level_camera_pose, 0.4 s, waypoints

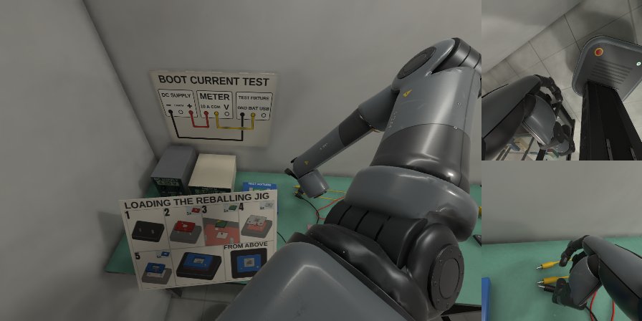R 266 622 454, -13 98 17, 74 -2 67, 11, tips 17 27 107, 26 66 109, 6 44 75, -13 41 66. L -200 721 -197, 92 39 -4, 38 -85 36, 29, tips 17 -15 108, 27 -77 109, 6 -44 75, -13 -40 67. Base. Head -43 45. Camera 1445, 0 70 71, 100 0 0
R566655364487598517574498567011t500500500i500500500m500500500r500500500 L450680201592539496538415536029t500500500i500500500m500500500r500500500 B500500500 E500500

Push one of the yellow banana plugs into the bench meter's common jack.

R566655361485599506555504583011r500499500 E501500
